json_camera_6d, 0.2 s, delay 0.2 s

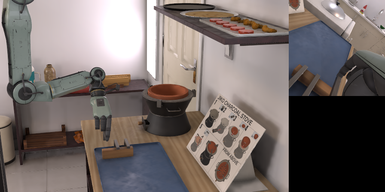R -174 165 1781, 0 94 33, 23 33 -92, 53, tips 20 6 149, 19 102 150, 8 54 76, -13 51 67. Base. Camera 860, 0 -94 -33
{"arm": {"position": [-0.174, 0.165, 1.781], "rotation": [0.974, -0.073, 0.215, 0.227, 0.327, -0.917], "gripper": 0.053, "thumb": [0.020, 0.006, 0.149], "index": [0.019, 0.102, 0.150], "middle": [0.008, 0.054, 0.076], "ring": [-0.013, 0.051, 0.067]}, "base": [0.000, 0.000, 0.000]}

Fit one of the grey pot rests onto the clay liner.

{"arm": {"position": [-0.154, 0.105, 1.758], "rotation": [0.901, -0.142, 0.410, 0.434, 0.303, -0.849], "gripper": 0.038, "thumb": [0.022, 0.044, 0.144], "index": [0.023, 0.066, 0.145], "middle": [0.008, 0.054, 0.076], "ring": [-0.013, 0.051, 0.067]}, "base": [0.000, 0.000, 0.000]}
